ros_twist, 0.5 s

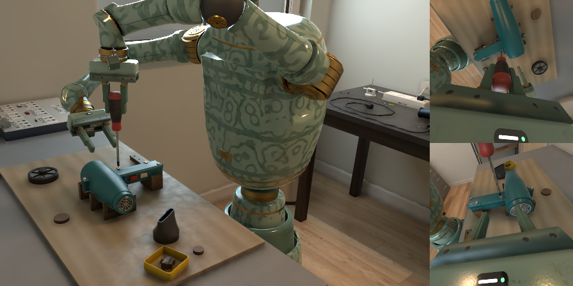R 473 -155 119, -2 91 -42, 100 2 1, 56. L 469 -65 250, 1 0 -100, 79 -62 1, 29. Base. Camera 913 911 586, -57 -73 -37, -80 60 4

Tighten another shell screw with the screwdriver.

right_twist: {linear: {x: 0.000, y: 0.000, z: 0.000}, angular: {x: 0.00, y: 0.00, z: 0.00}}
right_gripper: {position: 0.056}
left_twist: {linear: {x: 0.002, y: 0.000, z: -0.016}, angular: {x: -0.01, y: 0.00, z: 0.62}}
left_gripper: {position: 0.001}
cmd_vel: {linear: {x: 0.000, y: 0.000}, angular: {z: 0.000}}
